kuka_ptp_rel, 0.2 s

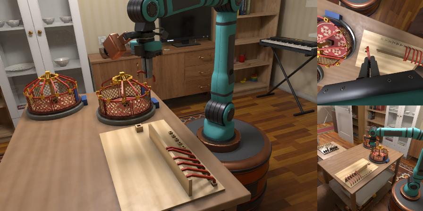R joints 16 -6 102 1 84 -5, 589 -136 238, 0 1 -100, 19 98 1, 5. Base. Camera 1317 313 489, -80 -45 -40, -47 88 -6

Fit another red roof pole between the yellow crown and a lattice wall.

PTP_REL {A1 6.03, A2 -1.25, A3 1.26, A4 -0.06, A5 0.32, A6 -14.30}
GRIP(0.0)
